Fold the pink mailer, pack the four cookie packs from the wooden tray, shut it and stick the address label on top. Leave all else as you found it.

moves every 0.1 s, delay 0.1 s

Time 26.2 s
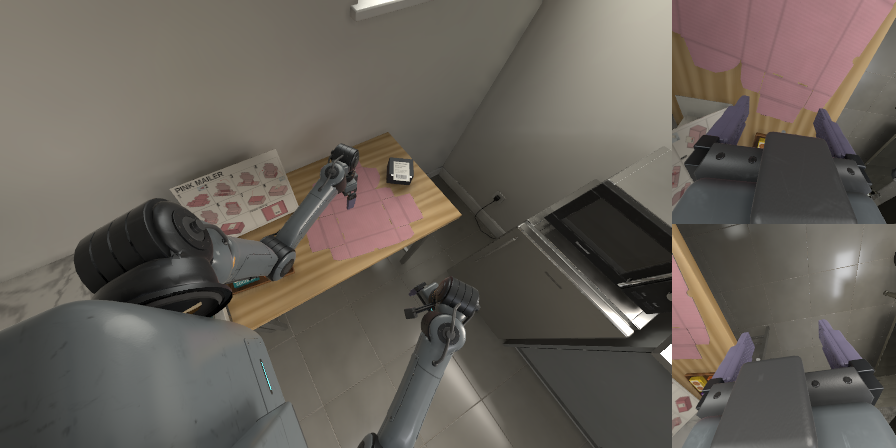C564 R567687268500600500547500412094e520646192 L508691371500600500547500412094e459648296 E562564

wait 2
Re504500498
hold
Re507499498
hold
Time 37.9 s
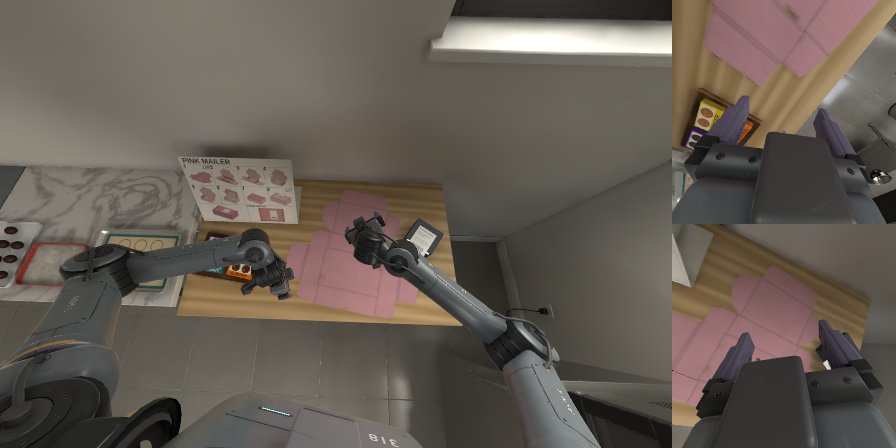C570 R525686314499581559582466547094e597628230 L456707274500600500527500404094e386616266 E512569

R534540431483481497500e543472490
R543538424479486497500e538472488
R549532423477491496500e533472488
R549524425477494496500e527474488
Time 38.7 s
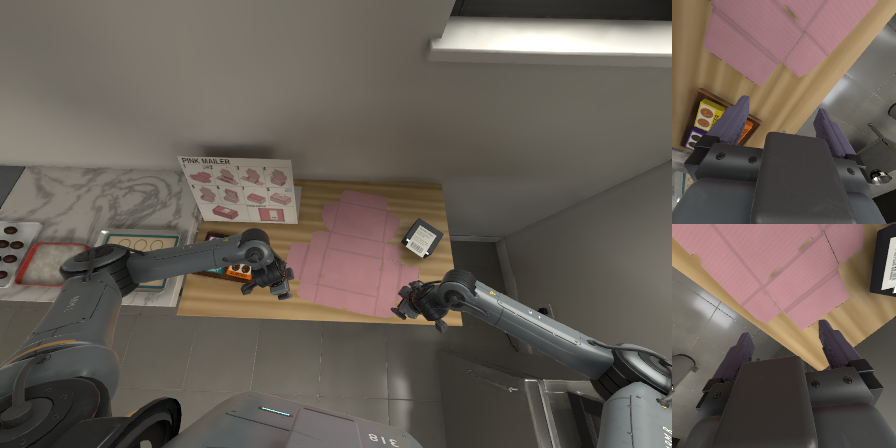C570 R561706255499600505564497577094e623607220 L457707274500600500527500404094e386616266 E512569

R511500484494501498500e503496499
R503500495
hold
hold
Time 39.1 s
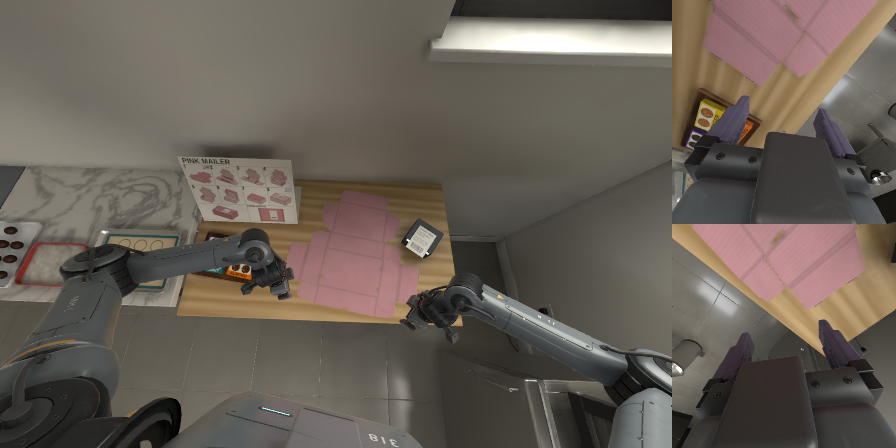C570 R564706251500600500565500576094e624606219 L456707274500600500527500404094e386616266 E512569

hold
hold
R500517501500500500460 L500517500500500500460
R500534501500500500460 L500534500500500500460
R499540499500500500460 L499540498500500500460
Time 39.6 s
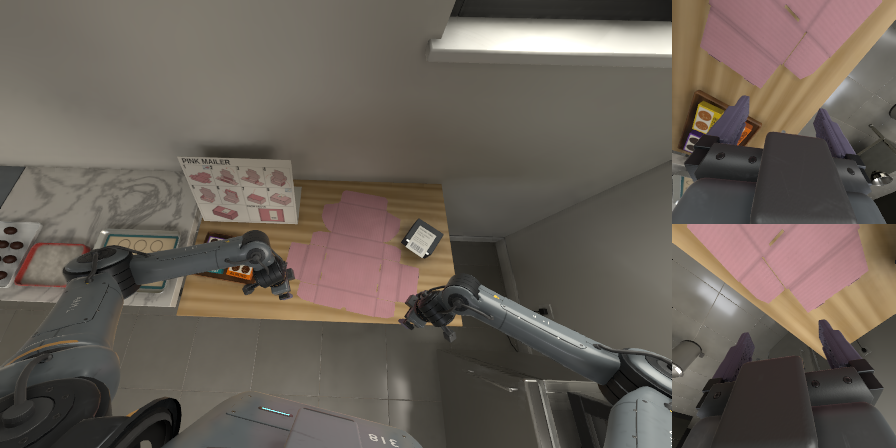C570 R564714251500600500565500576094e622609219 L457714274500600500527500404094e387619265 E512569

R500537500 L500537500
R501526500500500500460 L500526500
R500513500500500500460 L500513500500500500460
R500506500501500500460 L500506500500500500460
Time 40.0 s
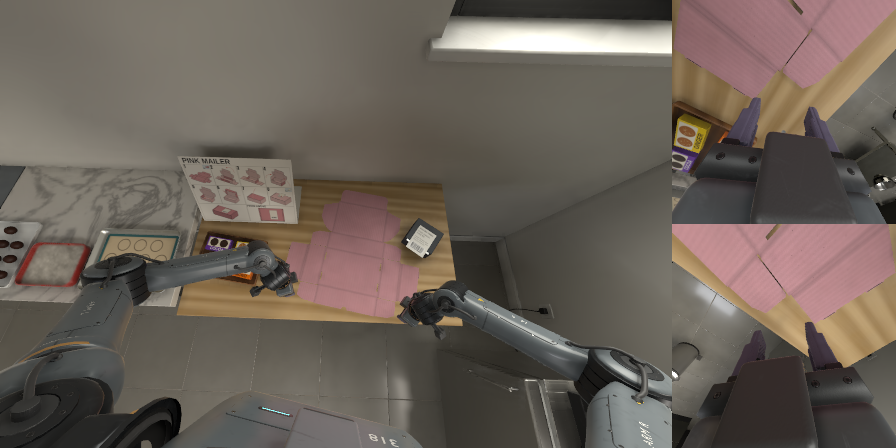C570 R564726251500600499565500576047e618614219 L456726274500600500527500404050e390622262 E512569

R500503500501500500460 L500503500500500500460
R500500500500500500467 L500501499500500500465
R500499501
hold
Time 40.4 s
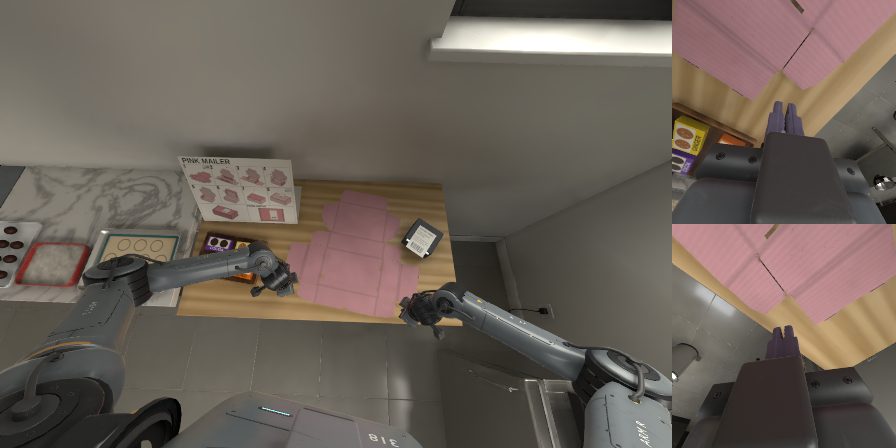C570 R564727251500600500565500576000e618615219 L456727274500600500527500404000e390623262 E512569

hold
R500514500e495504504 L502514501
R500528501 L503528501
R500531501 L502531499
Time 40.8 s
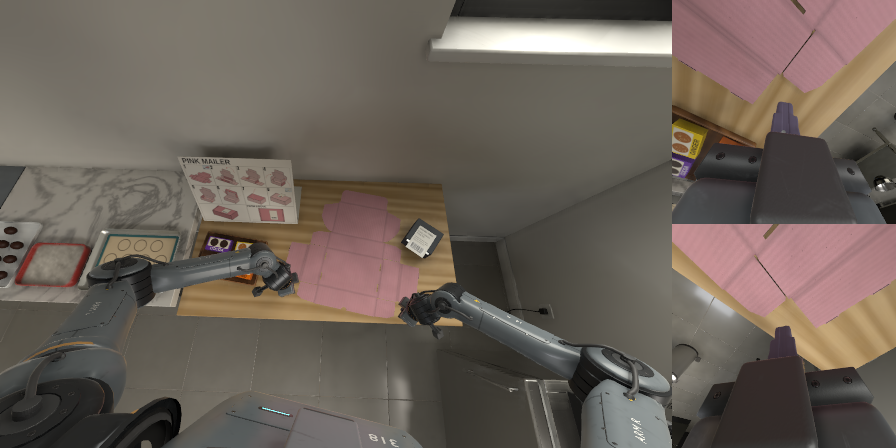C570 R564731251500600500565500576000e617615220 L457731274500600500527500404000e391624262 E512569

R500528500 L500527500e510507500
R500520500 L499520501
R500512500 L500512501
R500508500 L500508500
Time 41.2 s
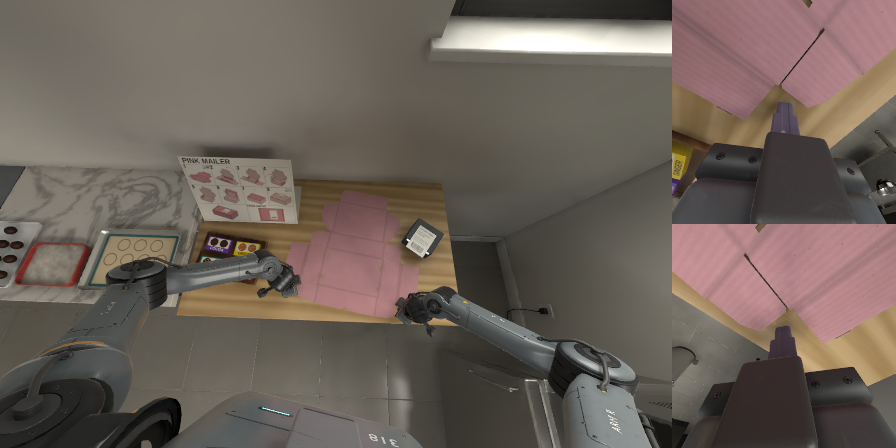C570 R564741251500600500565500576000e612621221 L457741274500600500527500404000e396627262 E512569

R499507499 L500506499
R500504500 L500504500
L500503500
hold
R501503500500500500500
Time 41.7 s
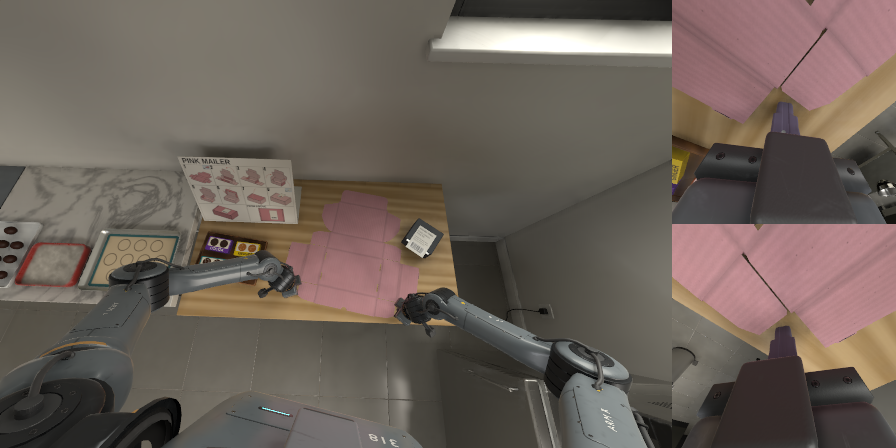C570 R564743251500600500565500576000e611622221 L457743274500600500527500404000e396628261 E512569

hold
R500502500 L501503500
R499502501 L502502499
R496501501 L505501499
R493501502 L508501498
R490501502 L510501497
R489501500 L501501496
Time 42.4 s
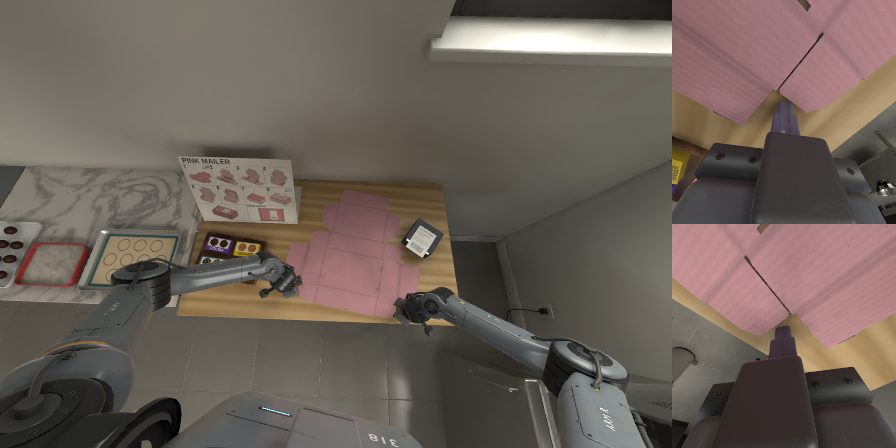C570 R562743251501600500565500576000e610623221 L459743274500600500527500404000e398629261 E512569

R487501497 L496501494
R482501493 L491501491
R478501490 L487501488
R478501489 L487501488
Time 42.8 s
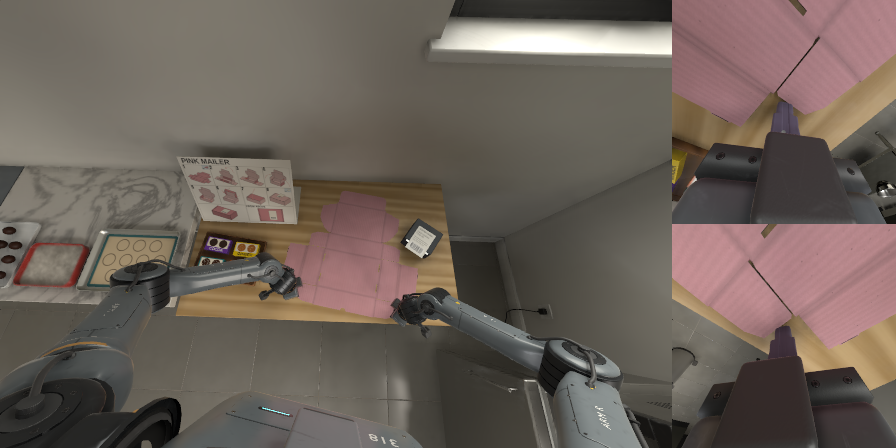C570 R560743250502600500565499576000e609623221 L458743273499600501527501404000e396629260 E512569

R479501489 L488501488
R481501491 L490501490
R484501494 L493501491
R487501498 L499501494
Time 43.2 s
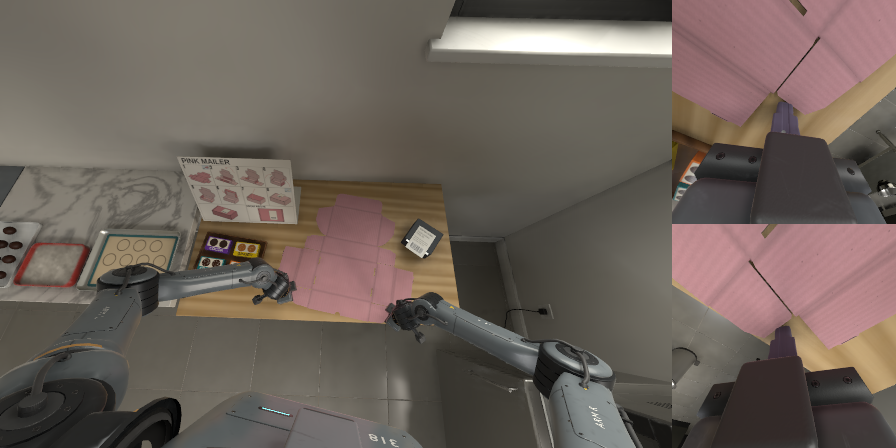C570 R555743247502600500565499576000e608625220 L453743269499600501527501404000e392627258 E512569

R487500499 L502500495
R488496499 L502496496
R488491500e502496503 L504491496
R491482502e505493504 L509482498
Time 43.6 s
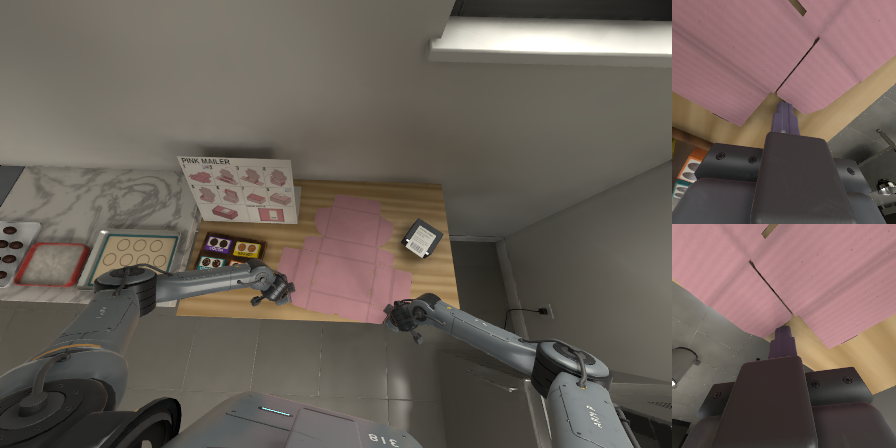C570 R553742246502600500565499576000e608625221 L451742268498600500527501404000e391626258 E512569

R490476503 L511477499
R488478503 L512478498
R491483502 L510483499
R505495499 L496495501
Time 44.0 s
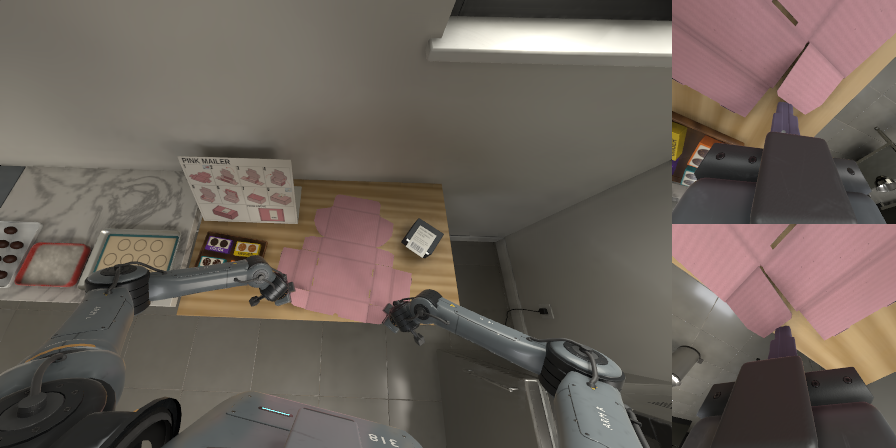C570 R551734246502600500565499576000e610623221 L453734267498600500527501404000e389625259 E512569

R519508496 L481508504
R520522496 L479522504
R510529498 L489529502500500499500
R495521501 L505521499e512508501
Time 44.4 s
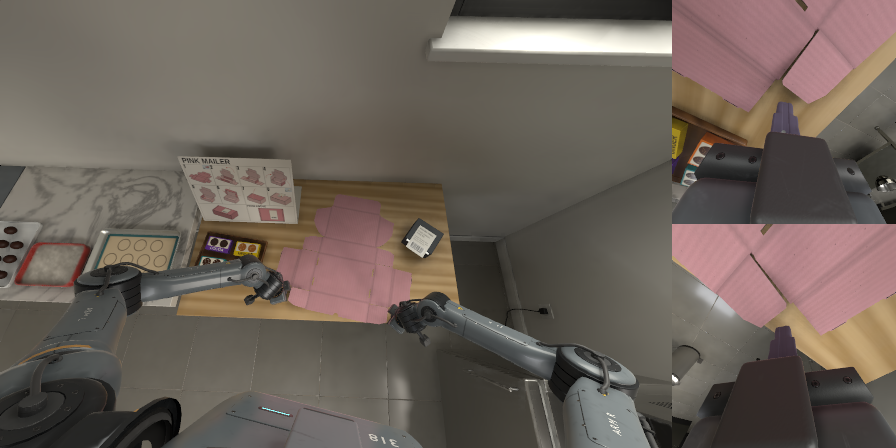C570 R557739245500600500565500576000e611623219 L448739269499600500527500404000e387624257 E512569

R483507503 L517506497
R484492505 L517491499
R489481502e502496505 L511482498
R485474503e503494507 L515476496
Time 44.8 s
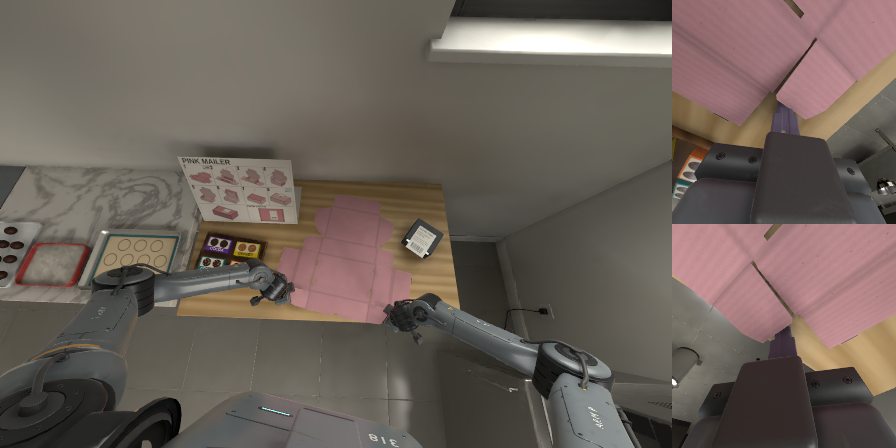C570 R553741246501600500565500576000e608625220 L452741268499600500527500404000e390626258 E512569

R480474504 L520474495
R474479506 L527479494
R470486507 L531486493
R471495506 L530494494
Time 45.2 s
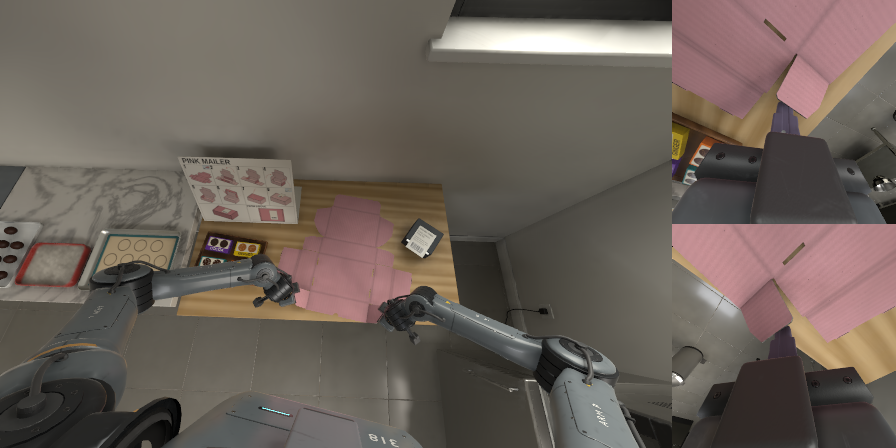C570 R543730248500600500565500576000e605625225 L461730266500600500527500404000e394627260 E512569

R474501505 L526501494
R476505505 L524505494
R476508505 L523508495
R479512504 L521513496
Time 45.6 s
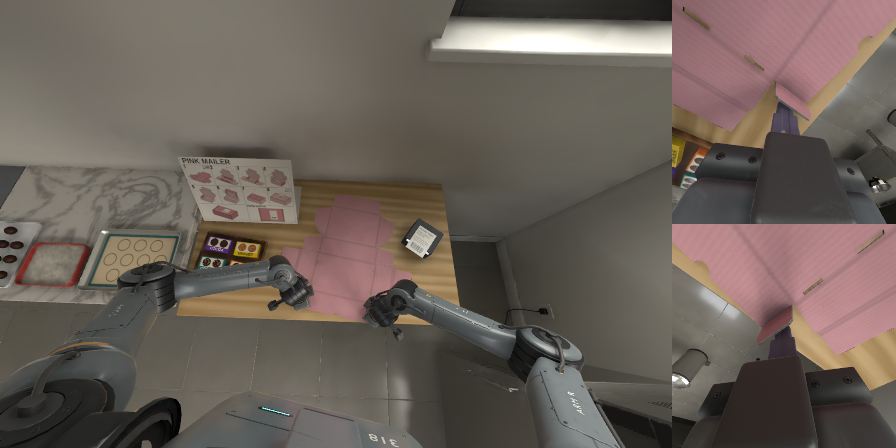C570 R532731251500600500565500576000e596630228 L473731263500600500527500404000e403632260 E512569

R483515503 L517516496e519507502
R488516502 L513516497
R490516502 L510515498
R494512501e490502504 L506512498
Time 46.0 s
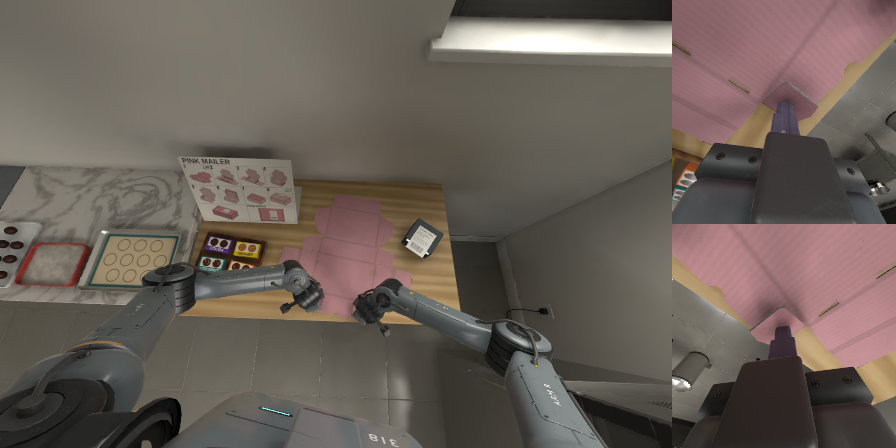C570 R525737252500600500565500576000e589633230 L480737262500600500527500404000e411635260 E512569

R497508501e495500504 L503507499
L501503500
R501498500 L499499500
R504489499 L496490501
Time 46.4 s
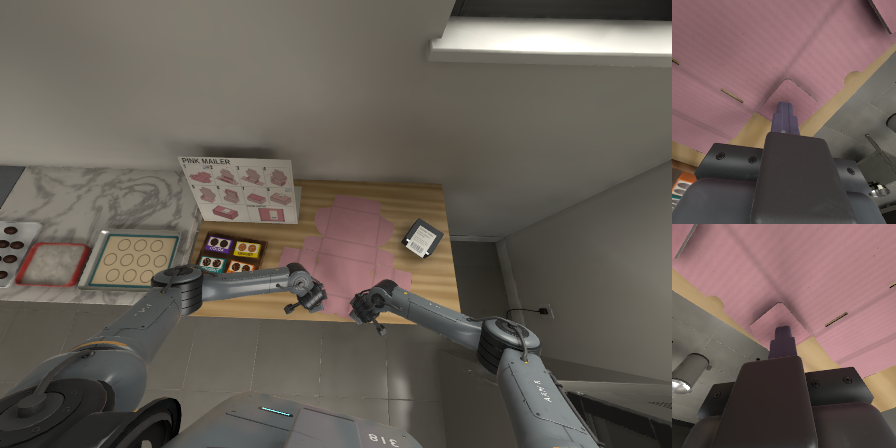C570 R523740252500600500565500576000e588633231 L481740261500600500527500404000e411636260 E512569

R509481498 L490481502
R519478496 L481478505
R529479495 L471480508
R539487499 L464487515
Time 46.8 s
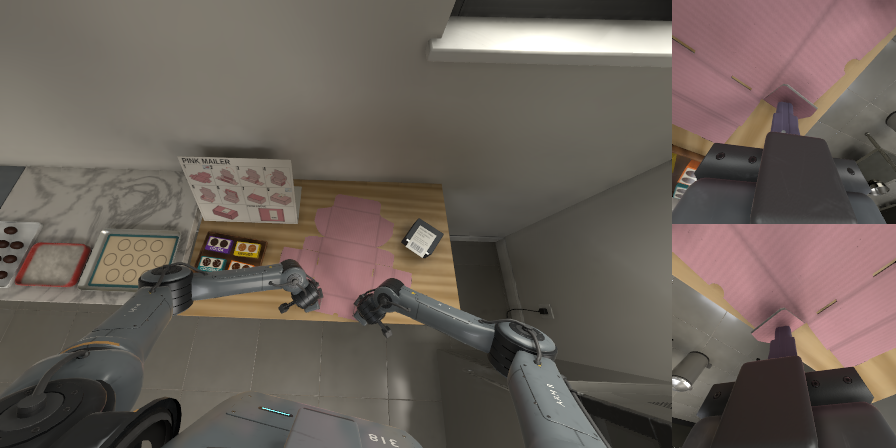C570 R528733251500600500565500576000e594631229 L476733262500600500527500404000e405633260 E512569

R544495508 L463494525
R539500527e517484503 L476500540
R532503545e504487515 L490503553
R528504553e496491519 L496503559
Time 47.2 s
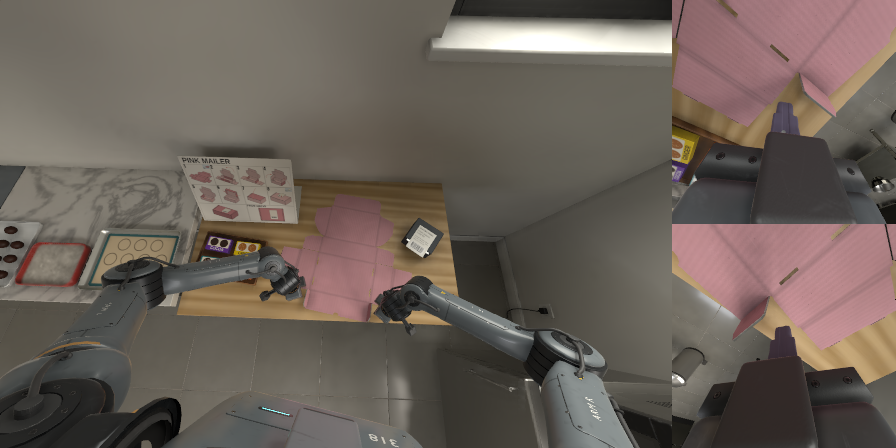C570 R547730258500600500565500576000e605622229 L462730277500600500527500404000e396626264 E512569

R526504552e492493520 L497504559
R525504551e488494521 L497504557
R527504552e485494522 L497504558
R526504552e481494525 L497504559
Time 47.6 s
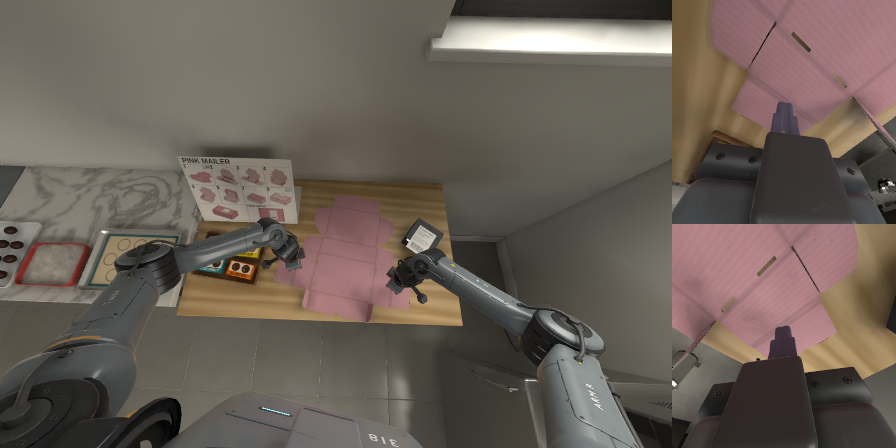C570 R559732282500600500565500576000e600619238 L461732303500600500527500404000e406623273 E512569

R524503548 L498504554
R515501530 L498501533
L499500510
hold
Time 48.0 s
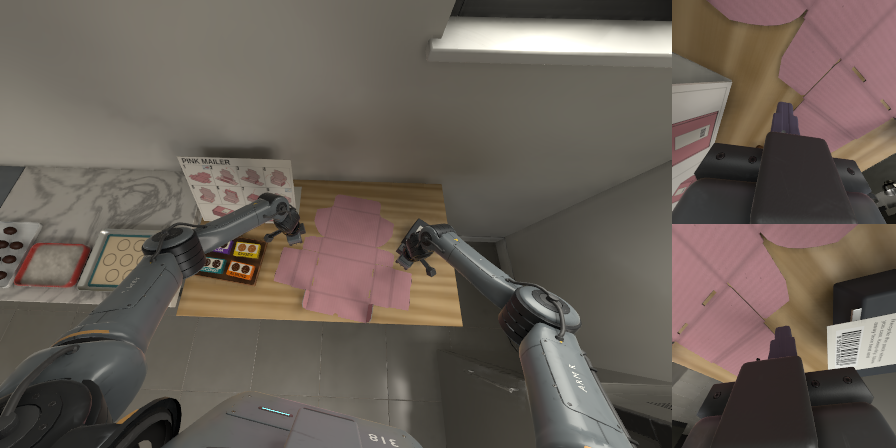C570 R567733299500600500565500576000e594618246 L460733322500600500527500404000e416622278 E512569

R501501498
R501502501 L500502501
R500513500 L500513500
R498523499 L500523499
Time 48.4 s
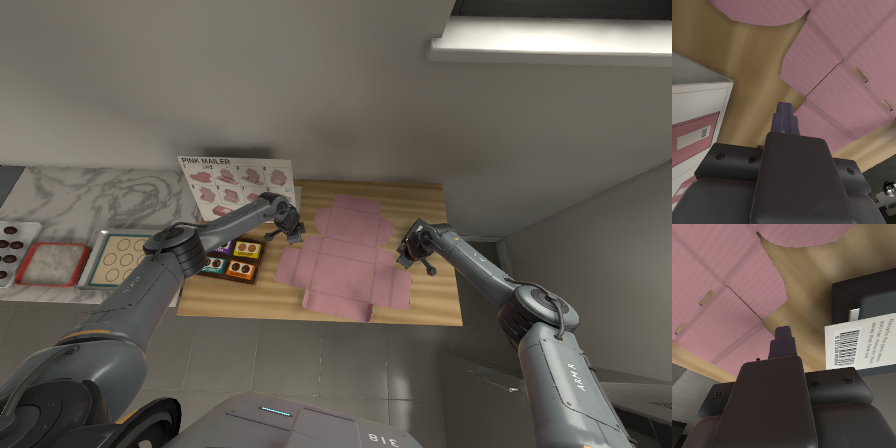C570 R567733298500600500565500576000e594618245 L460733322500600500527500404000e416622278 E512569

R498522499 L501522498
R498516501 L502515500
R498509502 L503509500
R496504501 L504505500
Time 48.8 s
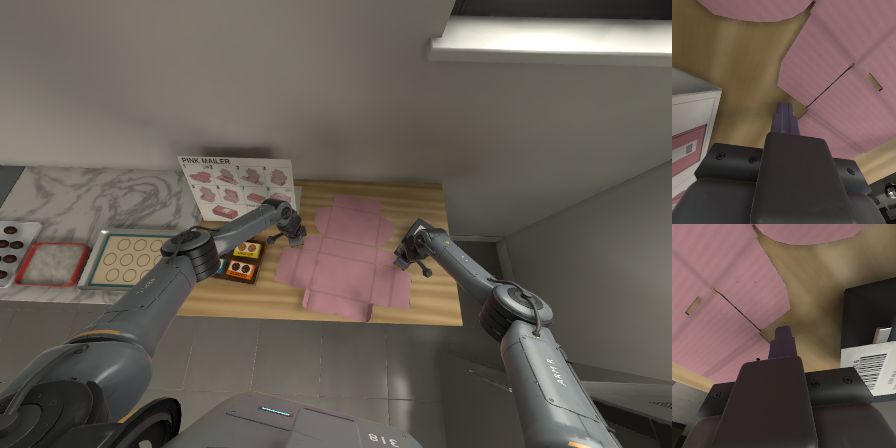C570 R567742298500600500565500576000e585622247 L461742321500600500527500404000e424625277 E512569

R493502501 L506502499
R492501501 L510501498
R493501501 L510501498
R494500501 L509500498
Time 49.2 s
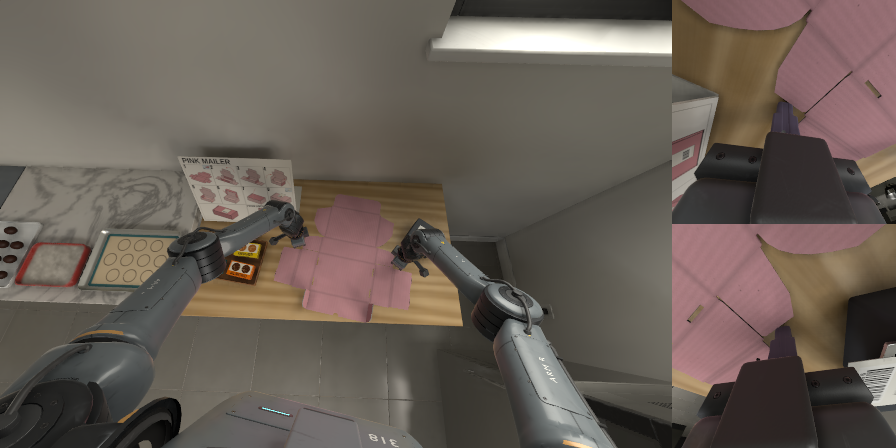C570 R565743299501600500565500576000e583623247 L462743321499600500527501404000e426626277 E512569

R493496501 L509496498
R493490501 L509491498
R491482502 L509482499
R490477503 L511477499e486491505
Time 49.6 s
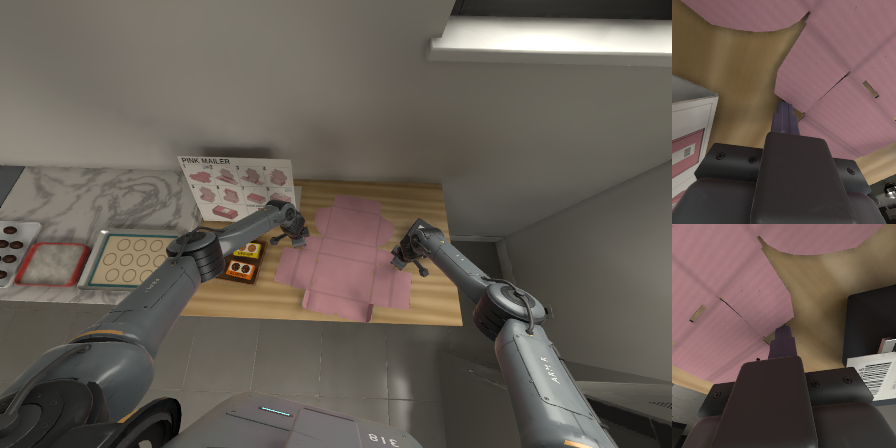C570 R565740298502600500565499576000e587621247 L463740320498600500527501404000e422624278 E512569

R488478504 L512478498
R490483503 L510483498
R504495499 L496495501
R519508495 L481508504
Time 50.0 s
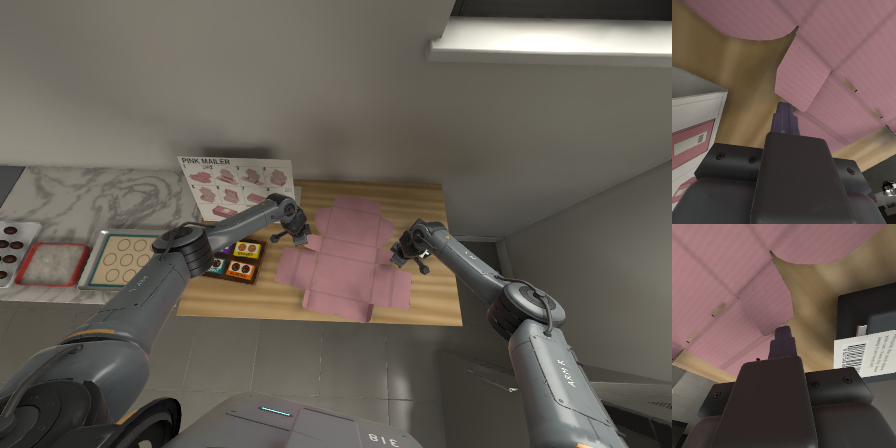C570 R562732299501600500564500576000e591619246 L466732320499600500527500404000e418622279 E512569

R521522495 L479522503
R511530498 L490529502
R494521501 L506521499
R483506504 L516506497
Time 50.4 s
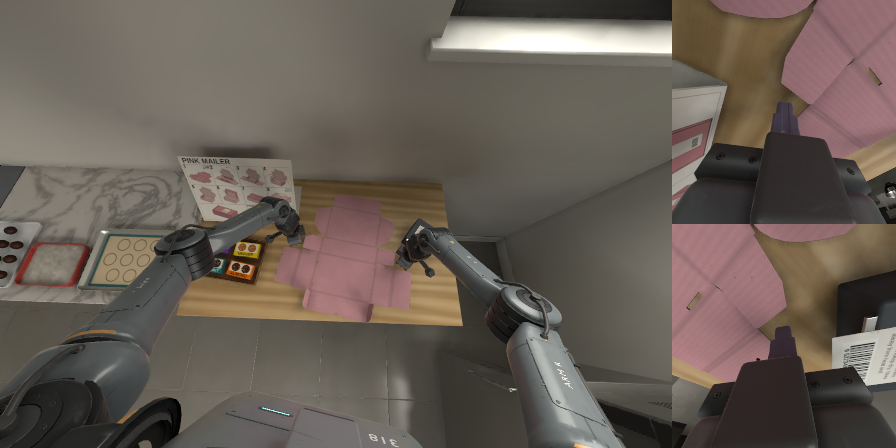C570 R568741298500600500565500576000e588622246 L459741321500600500527500404000e421624278 E512569

R484492504 L516491497
R489481502 L511481498
R485475503e513489503 L516476497
R480474504 L520474496
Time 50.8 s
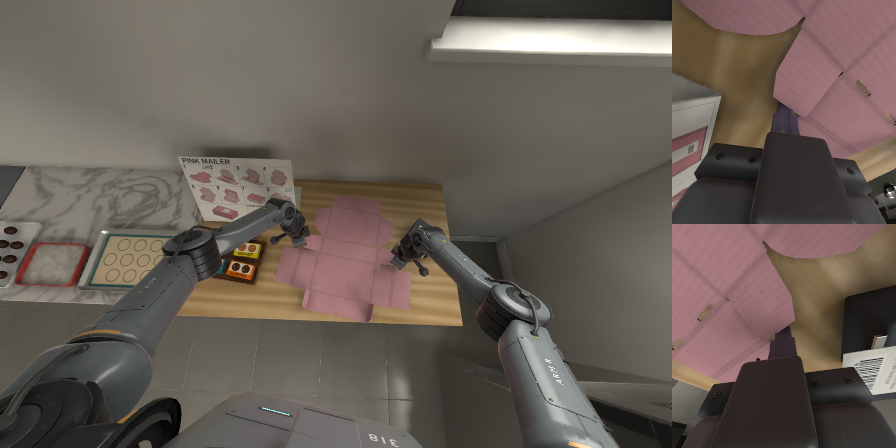C570 R563737299501600500565500576000e588620247 L465737320499600500527500404000e421623278 E512569

R473479506 L527479494
R469486506 L531486493
R470494506 L530494493
R474501506 L526501495
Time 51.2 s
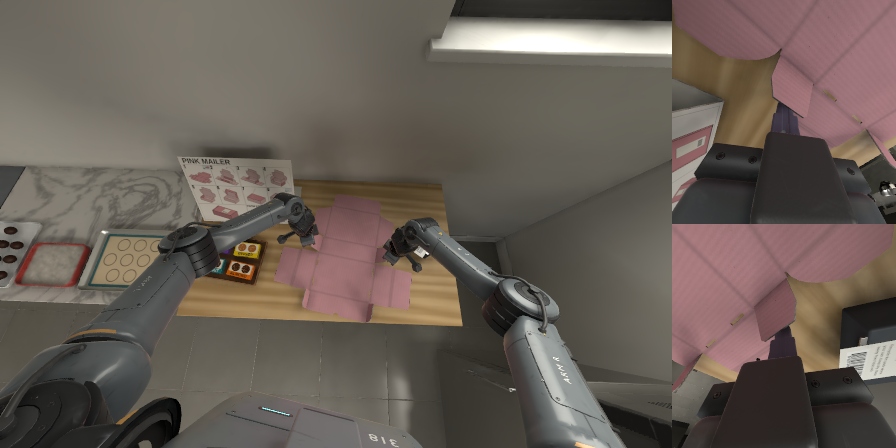C570 R551729301500600500565500576000e585619250 L476729318500600500527500404000e425623279 E512569

R475505505 L524506495
R476508504 L524508494
R480513504 L521512495
R484516503 L516515496
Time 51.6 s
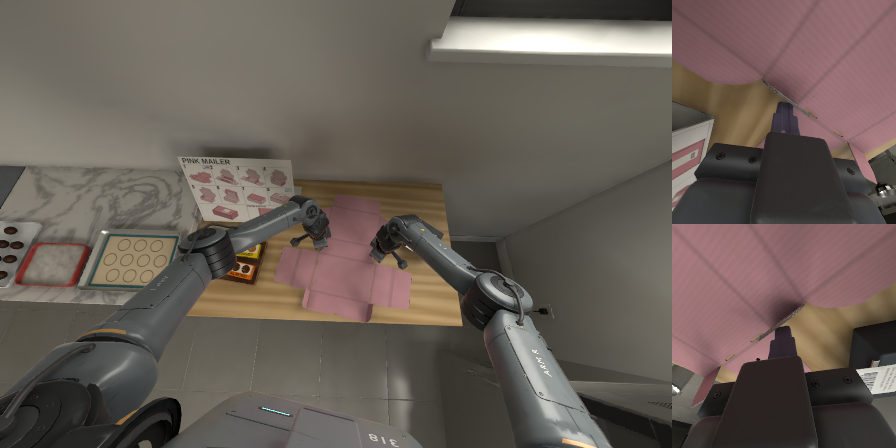C570 R541732304500600500565500576000e573621253 L487732315500600500527500404000e436625278 E512569

R487516502 L512516497
R490515502 L510516498
R493512501 L507512498
R496508501 L504508499
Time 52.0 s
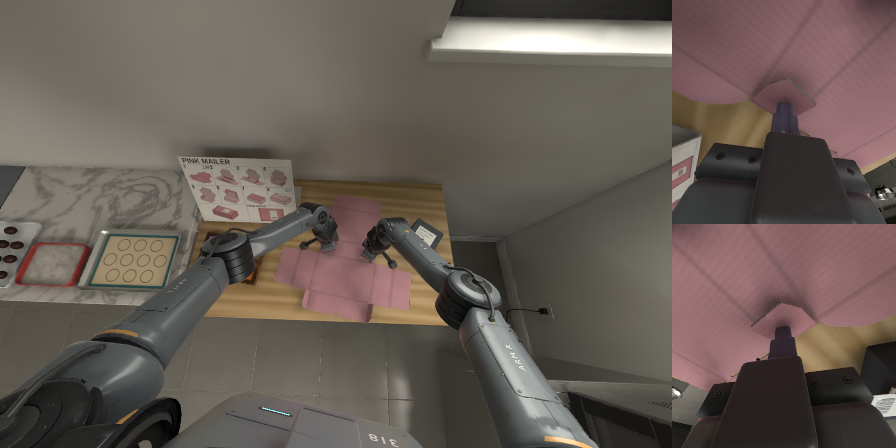C570 R535739305500600500565500576000e562623254 L492739314500600500527500404000e445626276 E512569

hold
R501499500 L499499500
R505490499 L495489501
R510481498 L490481502
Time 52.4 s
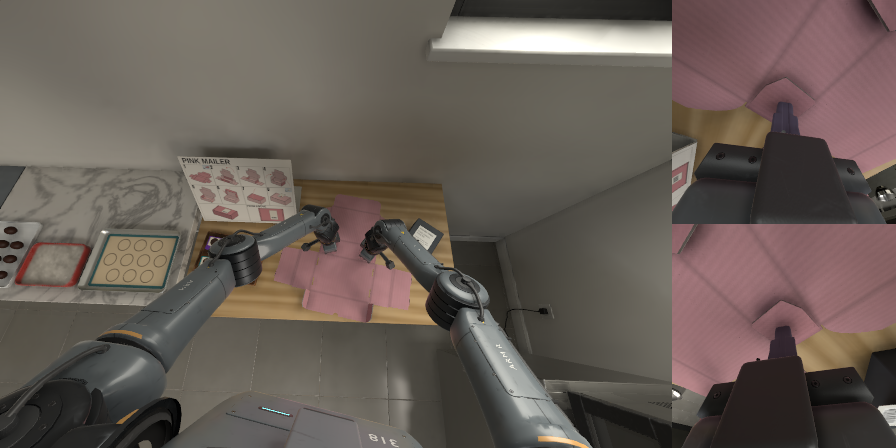C570 R535740305500600500565500576000e561623254 L493740314500600500527500404000e446626276 E512569

R520477497 L480478505e466493510
R530479493e545490495 L470479506e461491509
R540487487 L458486505
R546495480 L450495500
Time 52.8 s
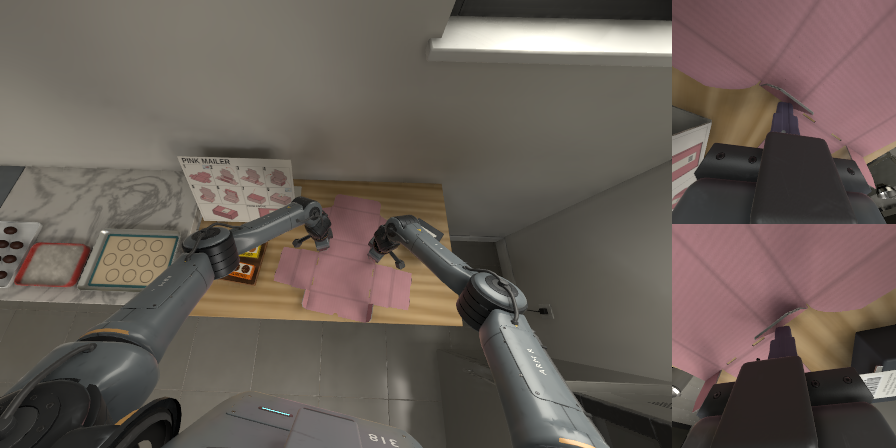C570 R546730302500600500565499576000e584619250 L482730316500600501527500404000e426623279 E512569

R545502468 L446502488
R541505459 L446505479
R538506454 L446507474
R538506454 L446506474
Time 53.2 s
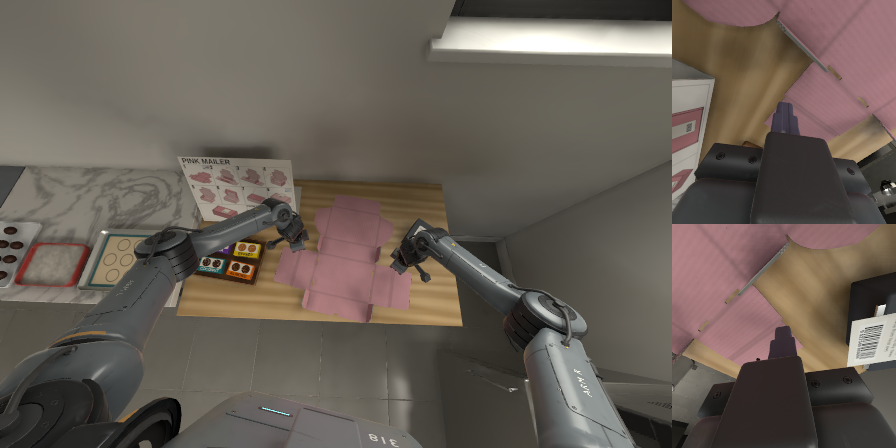C570 R563730290500600500565500576000e599618241 L461730312500600500527500404000e408622275 E512569

R539506454e536490465 L446505474
R536505457e531488468 L450505476
R522503474 L470504486
L490501496
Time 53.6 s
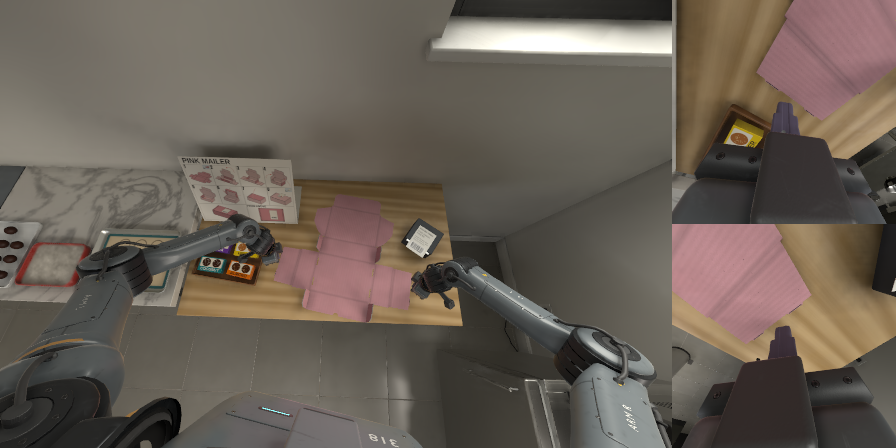C570 R581733268500600500565500576000e617614223 L435733300500600500527500404000e387618265 E512569

R500500502
hold
hold
hold
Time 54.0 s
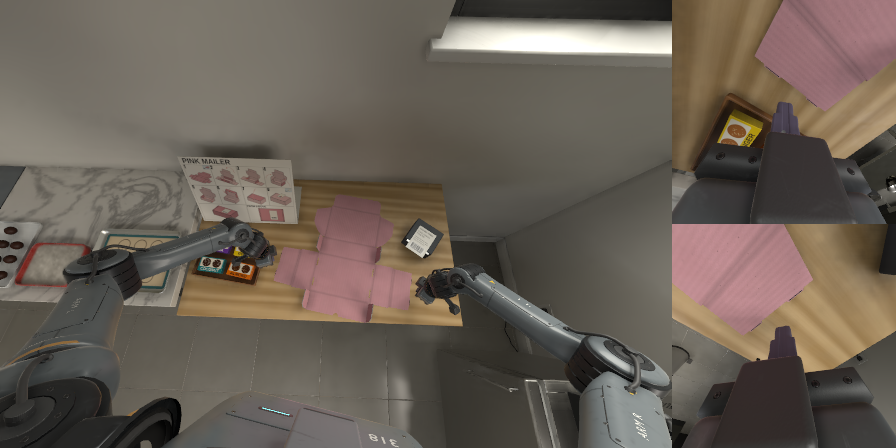C570 R581733268500600500565500576000e616614223 L435733299500600500527500404000e386617265 E512569

R500512501 L501512501
R499523502 L501524501
R499523501 L501523500
R499516501 L501516501
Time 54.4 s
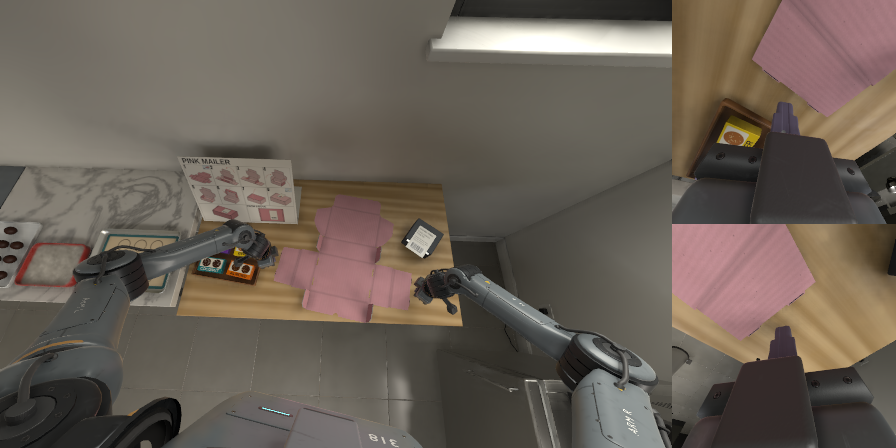C570 R581740268500600500565500576000e612618225 L435740300500600500527500404000e391621265 E512569

R497509501 L503509500
R496505501 L504505498
R492502502 L507502498
R489501503 L510501498
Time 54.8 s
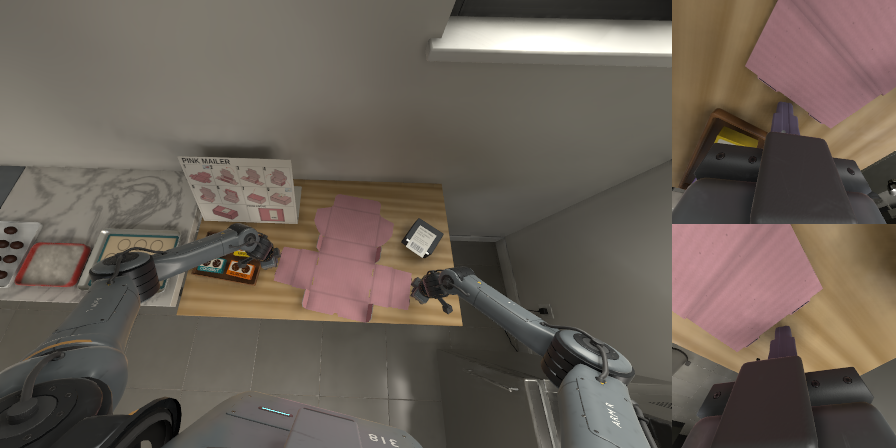C570 R580743269500600500565500576000e610620226 L436743300500600500527500404000e393623265 E512569

R489500503 L510501498
R493499502 L507500498
R495495501 L505495499
R497489501 L503490499e494493503
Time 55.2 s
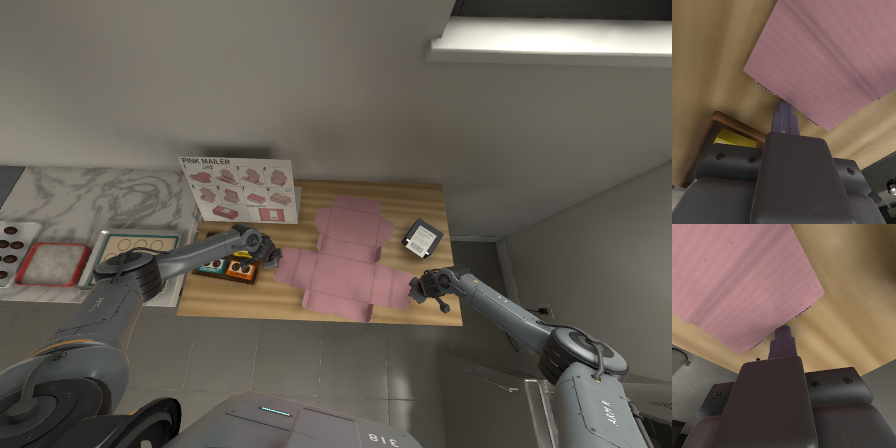C570 R579743269502600500565499576000e609620226 L438743300499600500527501404000e394623265 E512569

R495482502 L505482499
R489476503 L511476499
R477474505 L523474496
R472477507 L528477495
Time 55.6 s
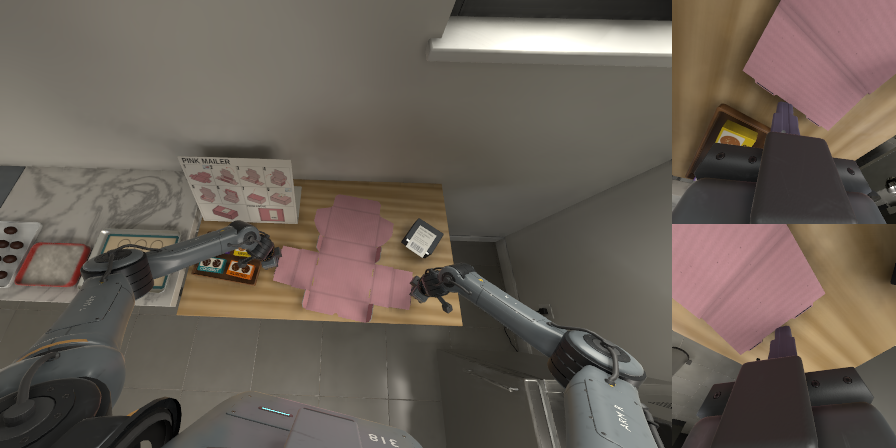C570 R577735269502600500565499576000e613617226 L439735299499600500527501404000e390619266 E512569

R497493501e505494501 L503493500
R529513494 L471512506
R533528492 L466528506
R517533496 L483534503
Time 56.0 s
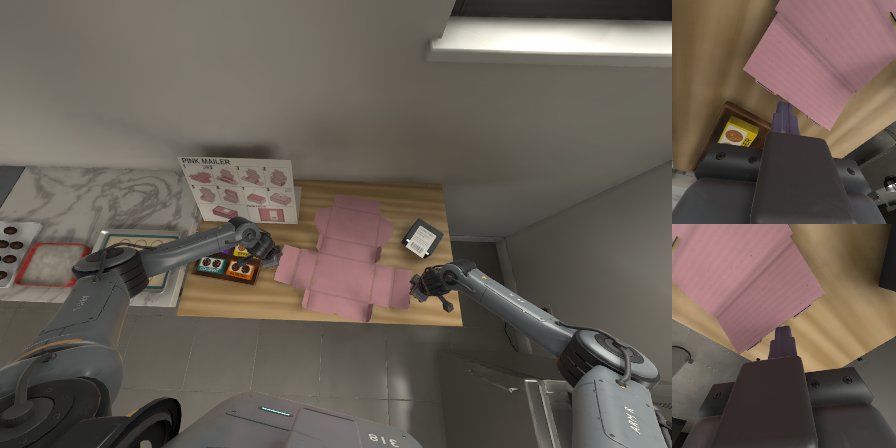C570 R581734269501600500565500576000e615616224 L435734300499600500527500404000e388619265 E512569

R495523501 L504523499
R482507504 L518506497
R481490505 L519490497
R486479503 L514479497
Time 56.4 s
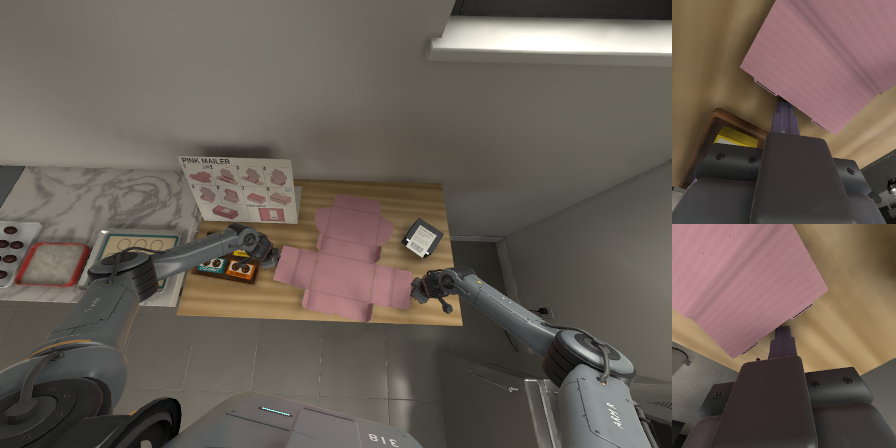C570 R578742269500600500565500576000e611619226 L438742299500600500527500404000e392622265 E512569

R485475503 L516475497
R482474504 L519475496e497492506
R478474505 L524474495
R472474506 L528474495
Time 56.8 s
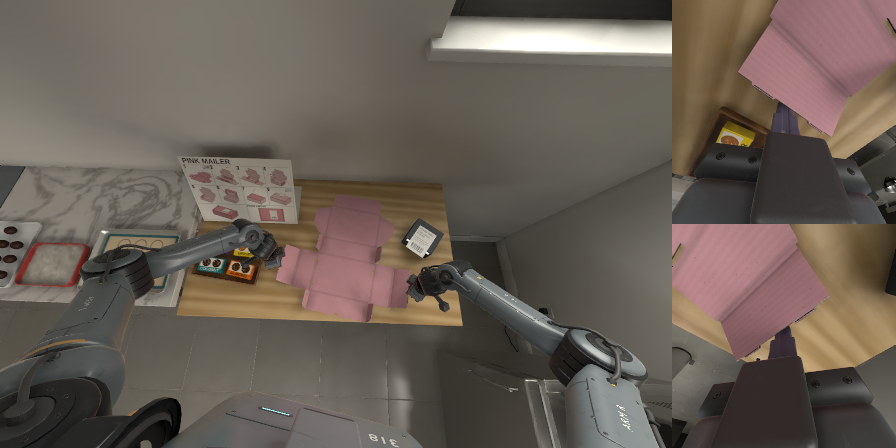C570 R572731270500600500565500576000e613616227 L444731298500600500527500404000e391619267 E512569

R467476507e492498515 L533476494
R464479508 L536478493
R461480509 L540481492
R458483508 L542483491
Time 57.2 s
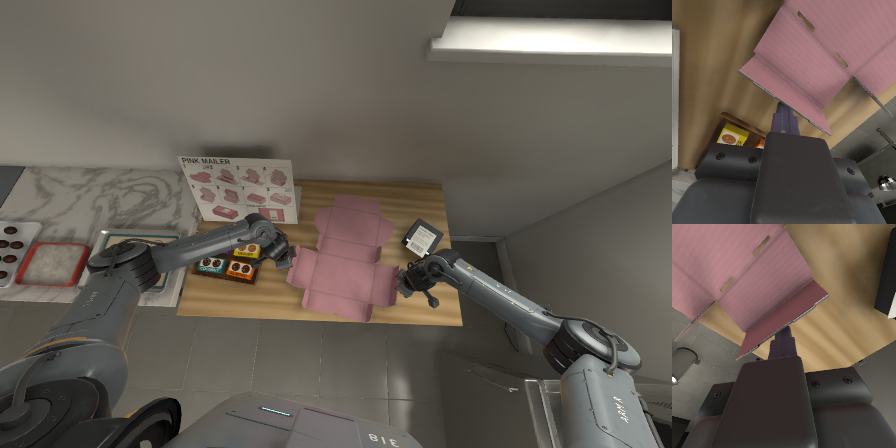C570 R557721274500600500565500576000e608617233 L459721295500600500527500404000e397621270 E512569

R459488508 L542488491
R461494508 L539494492
R466502507 L534502492
R471508506 L529508494
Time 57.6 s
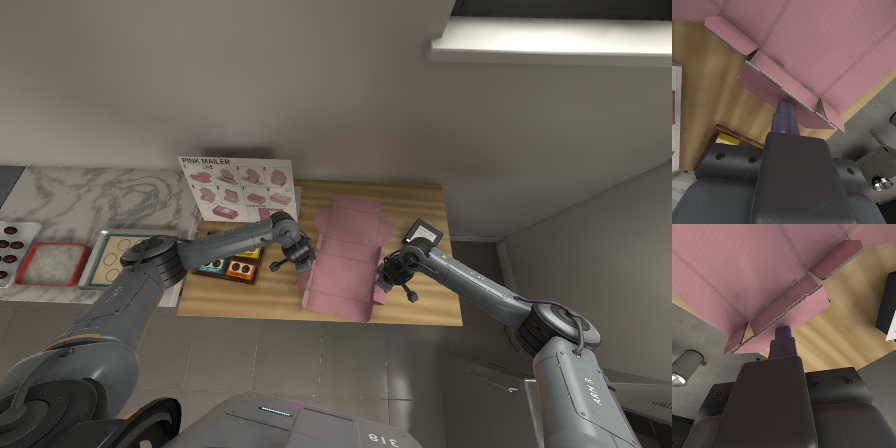C570 R540717277500600500565500576000e597620241 L476717291500600500527500404000e409625273 E512569

R479514505 L522513495
R487515503 L513514497
R503501499e503497501 L496502500
R519487496 L480488504
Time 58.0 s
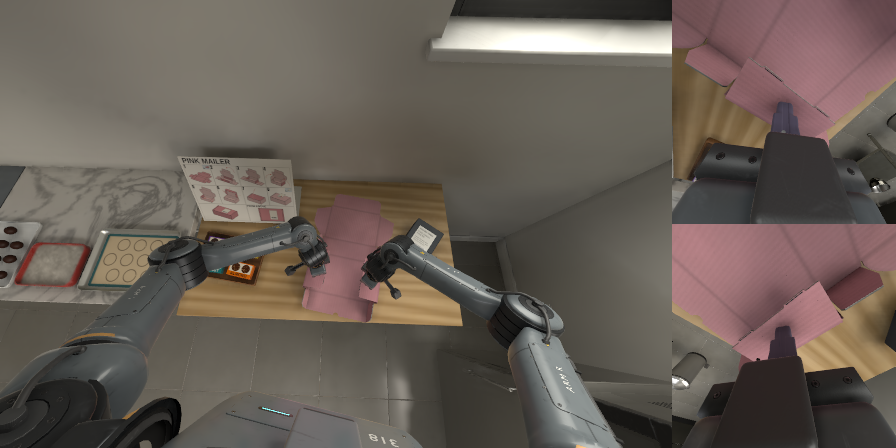C570 R532722279500600500565500576000e591622243 L484722289500600500527500404000e414627273 E512569

R532484494 L469484507
R538488492 L462487508
R544495490 L456495509e464484496
R546502490 L453502510e465484494
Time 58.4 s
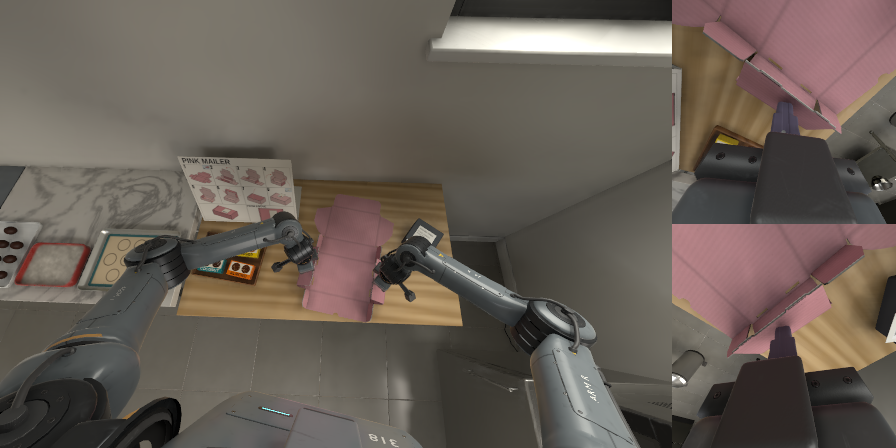C570 R547716276500600500564500576000e605617236 L469716293500600500527500404000e400621272 E512569

R542503490 L454503510
R536500491 L459498508500500500540
R527491488 L475479505500501500540
R517483482500501500540 L496464501500503500540
